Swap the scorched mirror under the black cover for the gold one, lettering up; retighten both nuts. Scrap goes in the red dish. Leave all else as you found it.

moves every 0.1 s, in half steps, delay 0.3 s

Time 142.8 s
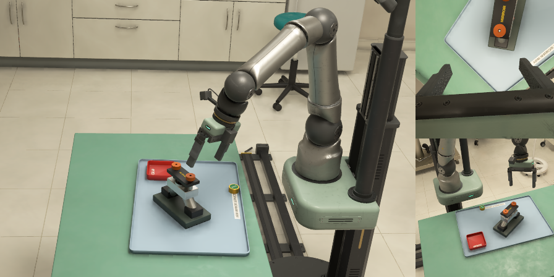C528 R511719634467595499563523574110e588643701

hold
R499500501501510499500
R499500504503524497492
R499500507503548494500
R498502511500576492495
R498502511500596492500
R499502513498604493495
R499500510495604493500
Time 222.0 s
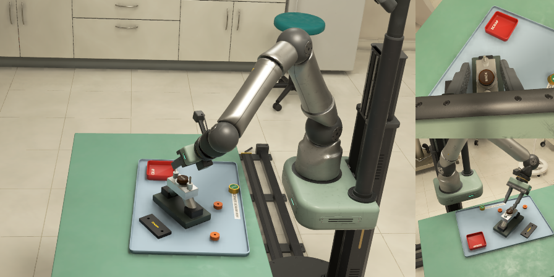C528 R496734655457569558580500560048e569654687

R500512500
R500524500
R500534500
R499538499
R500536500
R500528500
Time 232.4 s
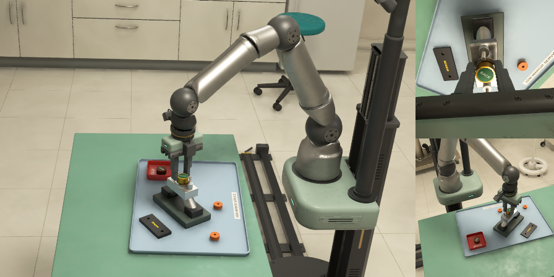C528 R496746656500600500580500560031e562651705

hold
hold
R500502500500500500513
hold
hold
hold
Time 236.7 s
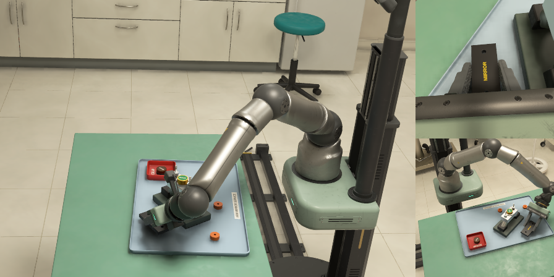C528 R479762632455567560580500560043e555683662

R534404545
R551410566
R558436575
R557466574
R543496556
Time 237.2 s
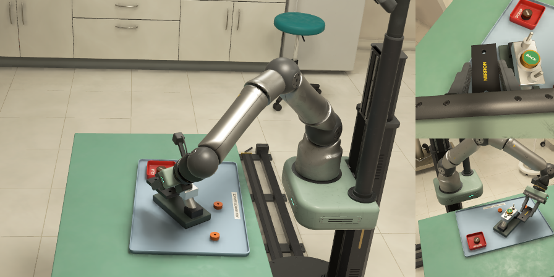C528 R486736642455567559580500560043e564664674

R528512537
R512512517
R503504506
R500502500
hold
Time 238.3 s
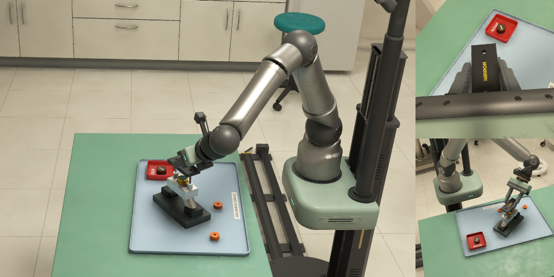C528 R496734655455567560580500560043e572654684

R500522500
R500522500
R500520500
R500516500
R500510500
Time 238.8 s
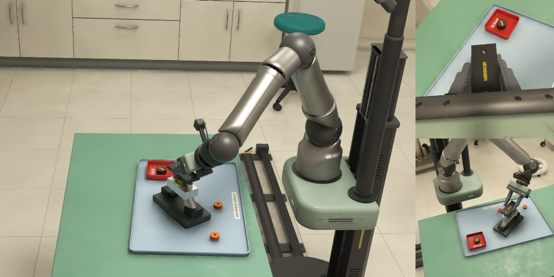C528 R496740655455567560580500560043e571656682

hold
hold
R500504500500500500513
hold
hold
hold
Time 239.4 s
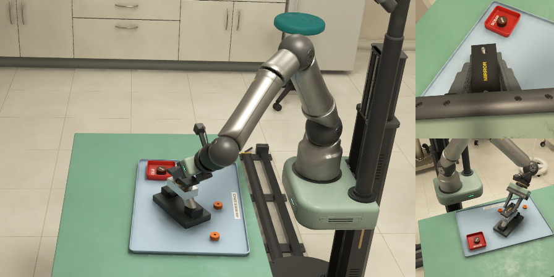C528 R496742655455566560580500560044e570657681

R500488500
R500472500
R504454501497506497500
R513442504493516493500
R527452506483534489496
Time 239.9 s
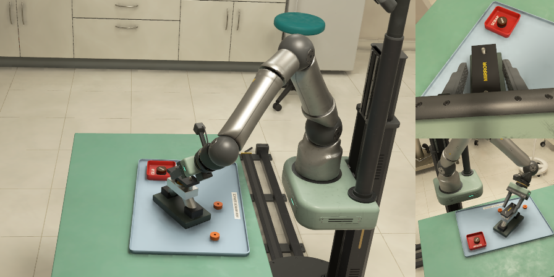C528 R496740655455566560580500560056e571656682

R543478510471556487500
R554502509461572486500
R560510509454578491500
R560524506453582498495
R557546503453584503500
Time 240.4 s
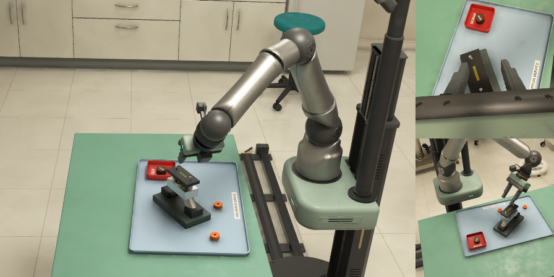C528 R505731657486582555597501523052e571653688

R551568504454582509500
R548582504455580516500
R538586503463570520500
R527584503475554518500
R517570502485534513497
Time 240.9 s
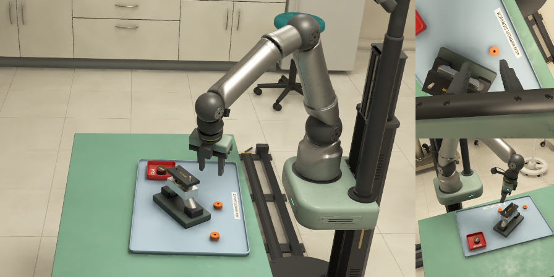C528 R520745658508599514586501448047e578646700

R507548501
R501526501499504501500
R500512500
hold
hold
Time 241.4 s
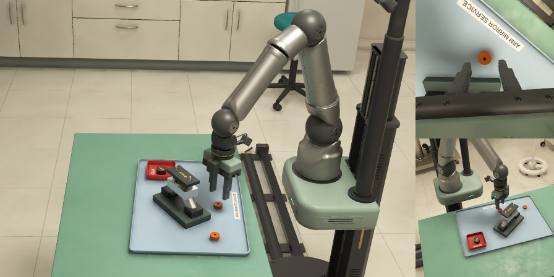C528 R524761658500600500567500426044e579645701

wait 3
R500508500
R500518500
R499532499
R500540500
R500536500
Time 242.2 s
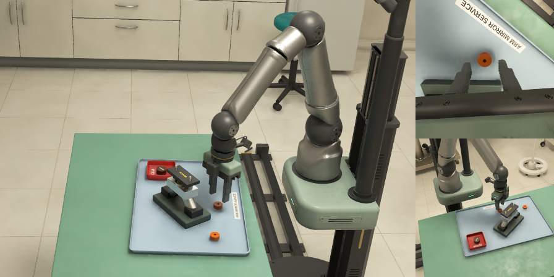C528 R524764658500600500567500426044e578646701

R500524500500500500460
R500510500500500500460
R500502500500500500464
hold
R500498500
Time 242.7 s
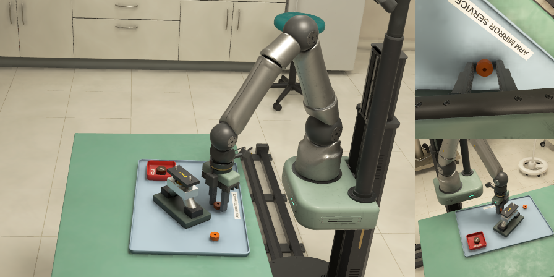C528 R524771658500600500567500426024e574648697

R500484500
R499464501500498500500
R494438500500488500500
R486418501500474500500
R472408501500450500500
R459408503500426500500
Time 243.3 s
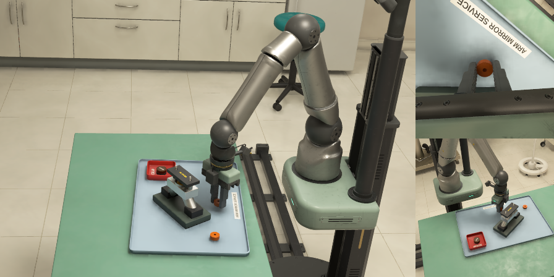C528 R524766659500600500569500427024e578646701

R452410502500410500500
R449410502500404500500
R446420502500400500500
R445436504500400500500
R445464504500400500500
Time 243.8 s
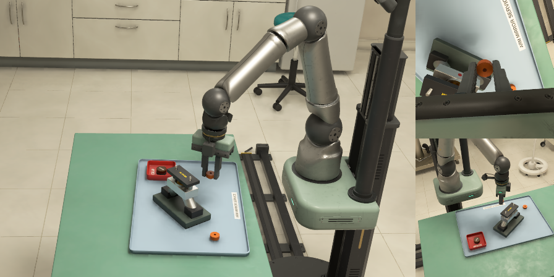C528 R514741659500600500598500482024e581644708

R446486502500400500500
R449500502500404500500e461516492
R453502500500414500500
R466500499499436501500
R479500502499460501500
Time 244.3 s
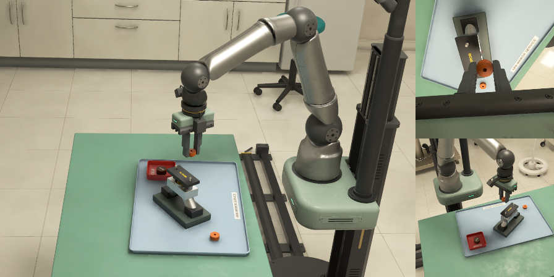C528 R499729660501600500572500569024e571647707

R490500502501480501500
hold
R500500500500500500500
hold
R500502500500498500500
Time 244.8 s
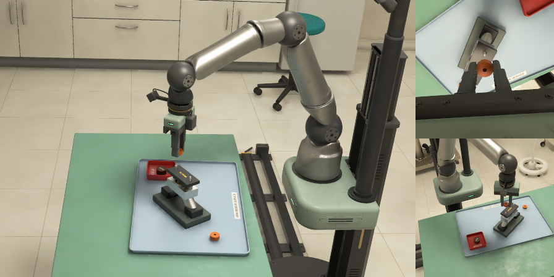C528 R493729660500600501536499593024e567649707

R500512500500484500500
R499522501500470500500
R497528503500466500500
R497530500500464500500
R500528500500464500500
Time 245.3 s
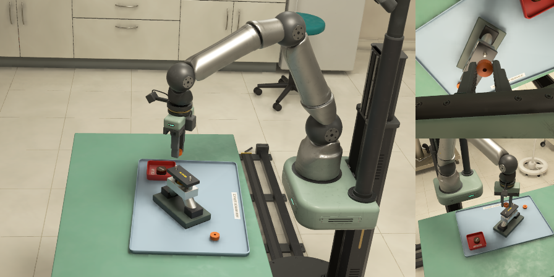C528 R493731660500600500529500596024e566649707

R500522500500464500500
R500514500499464501500
R500510500500464500500
R499508501500464500500
R500510500500464500500
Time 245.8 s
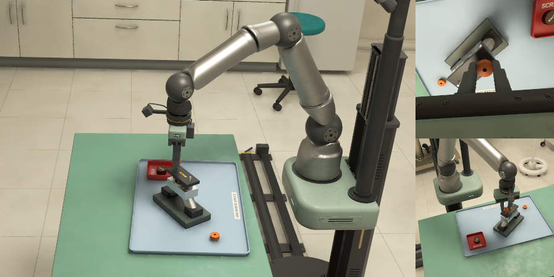C528 R492738660500600500494500600024e563650708

R500508500500464500500
R500506500500468500500
R500502500500480500500
hold
hold
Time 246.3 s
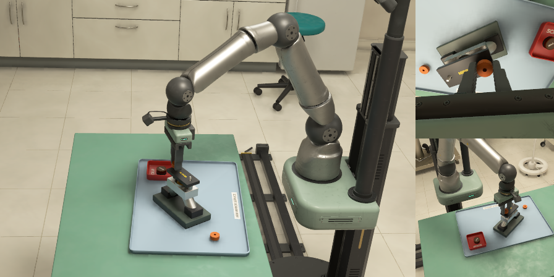C528 R492740660500600500461500592024e562651710

R500502500500542500500
R500502500499588499500
R500502500500606500500
R500502500500608500500
R500502500499608499500
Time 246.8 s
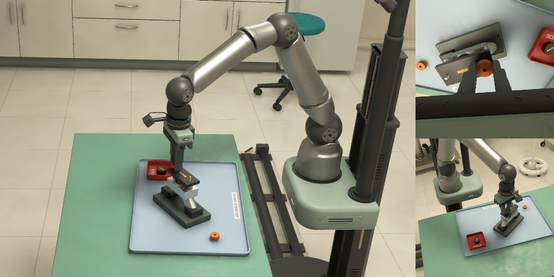C528 R492740660500600500477500597024e563651709

R500502500500608500500
R500502500500608500500
R500502500500608500500e512500478
R500502500500608500500
R500502500500608500500
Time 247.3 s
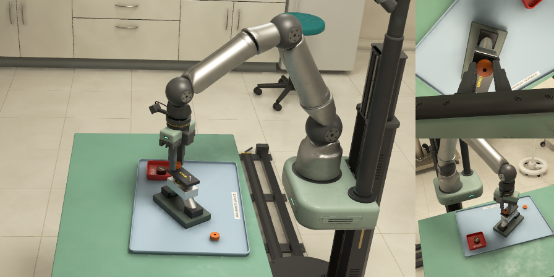C528 R492740661500600500570500571024e565650705

R499502499500610500500
R499502499500610500500
R499502499500608500500
R499502499500608500500
R499502499500608500500
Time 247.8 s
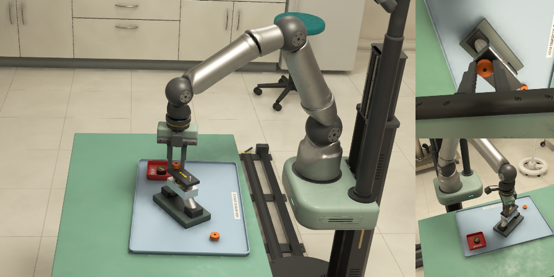C528 R492740661500600500598500478024e567650700

R500502500500608500500
R499502501499608501500
R499502501500608500500e510502477
R499502501500608500500
R499502501500608500500
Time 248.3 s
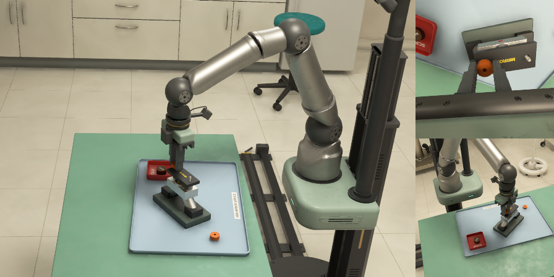C528 R492740661500600500534500406024e570651696

R499502501500610500500
R499502501500608500500
R499502501500608500500
R499502501500608500500
R500502500500608500500
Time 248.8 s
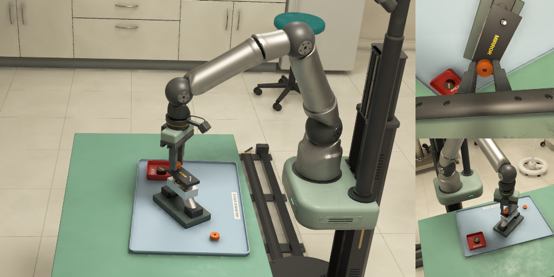C528 R492740660500600500437500422024e572651690

R500502500500608500500
R500502500500608500500
R500502500500608500500e513510468
R500502500500608500500
R500502500501606501500
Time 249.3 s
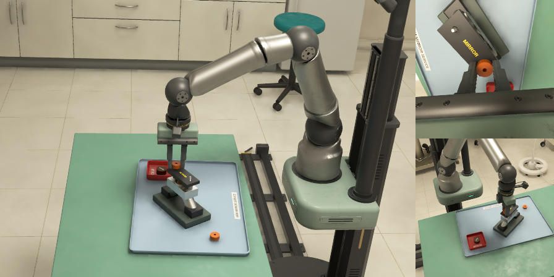C528 R492740660500600500401500512024e574653685

R500502500500606500500
R500502500500600500500
R500502500500562500500
R500502500500522500500
hold
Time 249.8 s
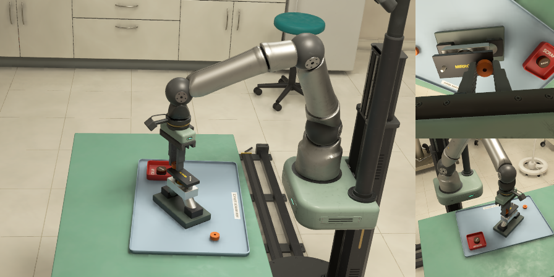C528 R492740661500600500457500590024e577656677

hold
R500502500500500500510
hold
hold
hold
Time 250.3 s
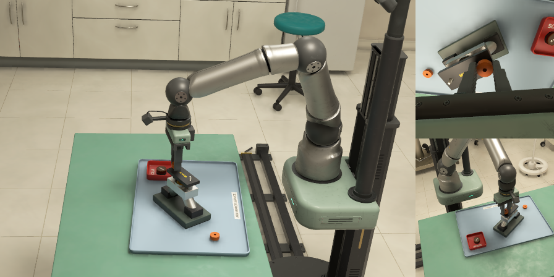C528 R492740661500600500474500597024e578656677

R500500500500492500500
R500500500500454500500
R500500500500414500500
R500500500500398500500
R500498500500394500500
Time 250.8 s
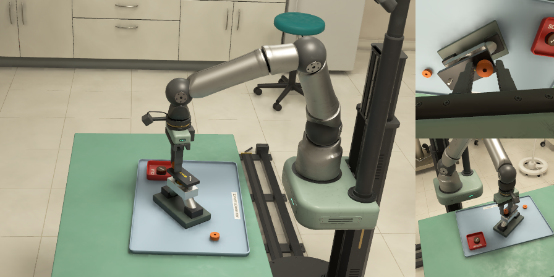C528 R492741661500600500468500595034e577655678

R500500500500394500500
R500500500500394500500
R500500500500394500500
R500498500500394500500
R500500500500394500500e494496516
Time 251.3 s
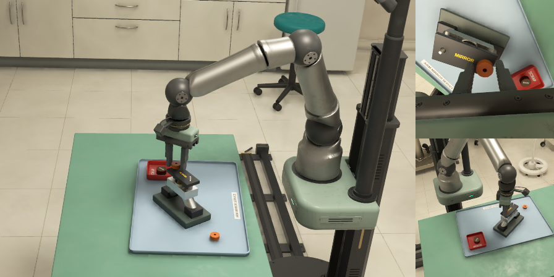C528 R492741660500600500404500527034e574653685

R500500500500394500500
R500500500500392500500
R499500501500394500500
R500500500500394500500
R500500500500394500500
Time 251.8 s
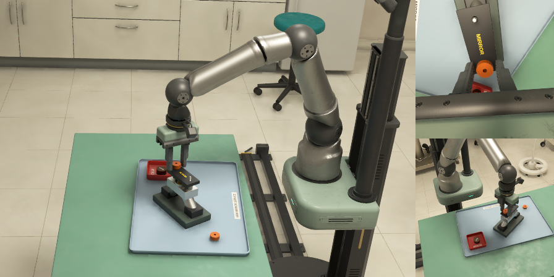C528 R492740660500600500427500432034e572651691

R500500500500394500500
R500500500500394500500
R500500500500394500500
R500500500500394500500
R500500500500394500500
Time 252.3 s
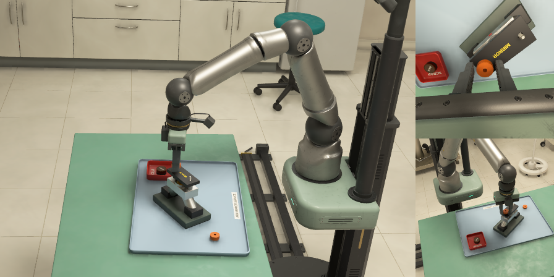C528 R492740661500600500519500402034e570650696

R500500500500394500500e495500509
R500500500500394500500
R501500499500392500500
R500500500500392500500
R500500500500394500500
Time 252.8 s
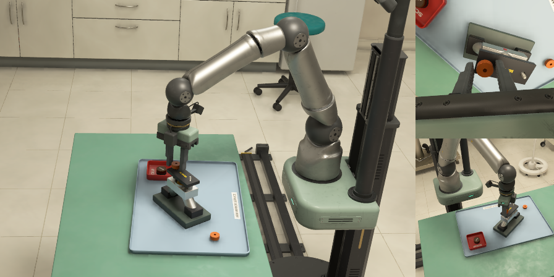C528 R492740661500600500593500463034e568650700

R500500500500394500500
R500500500500394500500
R500500500500394500500
R500500500500394500500
R500500500500394500500
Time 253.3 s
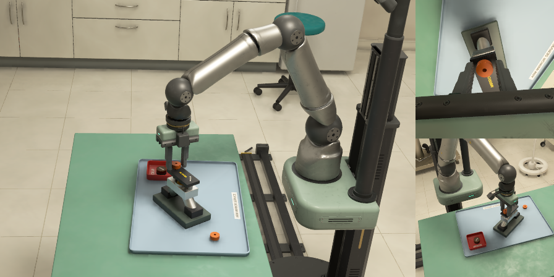C528 R492740661500600500580500560034e565650704

R499500499500392500500
R500500500500394500500
R500500500500402500500e495500512
R500500500500438500500
R500500500500478500500
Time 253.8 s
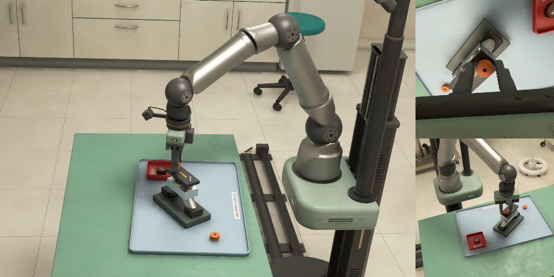C528 R492740660500600500491500600034e562651709

hold
R500500500500500500465
hold
hold
hold
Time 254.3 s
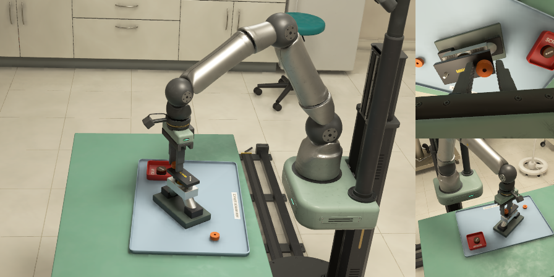C528 R492740661500600500455500589034e562651710

R500500500500508500500
R500500500500546500500
R500500500500586500500
R500500500500604500500
R500500500500606500500
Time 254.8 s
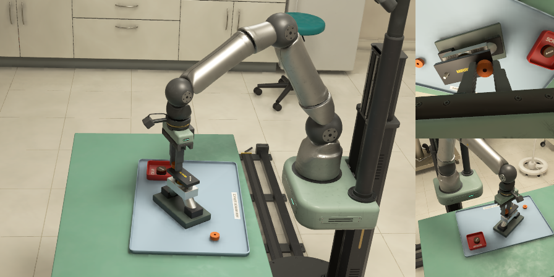C528 R492740660500600500461500592024e562651709

R500500500500606500500
R500500500500606500500
R500500500500606500500
R500500500500608500500
R500500500500608500500
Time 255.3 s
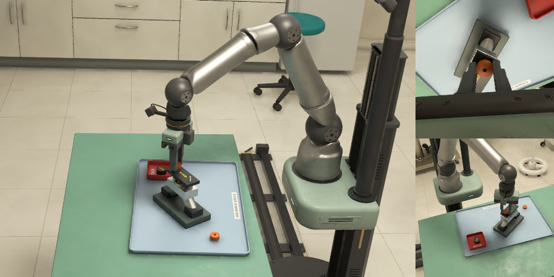C528 R492740661500600500555500584024e564650705

R500500500500606500500
R500500500500606500500e513500480
R500500500501606501500
R500500500501606501500
R500500500500606500500
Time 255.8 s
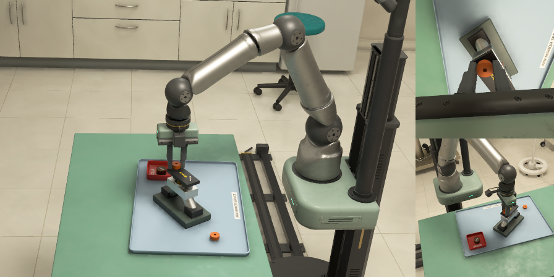C528 R492740661500600500600500498024e567650701

R500500500500606500500
R500500500500606500500
R500500500500606500500
R500500500500606500500
R500500500500608500500
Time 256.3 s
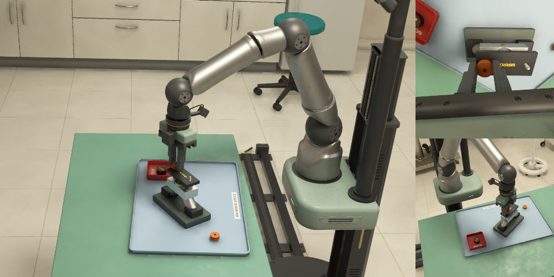C528 R492740661500600500551500414024e569650696

R500500500500608500500
R500500500500606500500e510504477
R500500500500606500500
R500500500500606500500
R500500500500606500500
